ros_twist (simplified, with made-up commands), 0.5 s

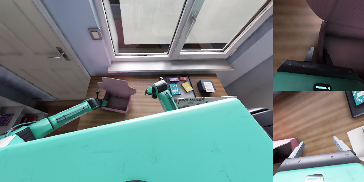R 443 -216 163, 24 1 -97, -40 -91 -11, 104. L 546 197 22, 47 -22 -85, -42 -91 0, 32. Base. Head -12 60. Camera 116 -14 864, 49 -10 -87, -21 -98 0

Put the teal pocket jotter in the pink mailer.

right_twist: {linear: {x: 0.000, y: 0.001, z: 0.000}, angular: {x: 0.00, y: 0.00, z: 0.00}}
right_gripper: {position: 0.104}
left_twist: {linear: {x: -0.024, y: 0.030, z: 0.165}, angular: {x: 0.18, y: 0.36, z: 0.00}}
left_gripper: {position: 0.032}
cmd_vel: {linear: {x: 0.000, y: 0.000}, angular: {z: 0.000}}
head: {pan: 0.00, tilt: 0.00}
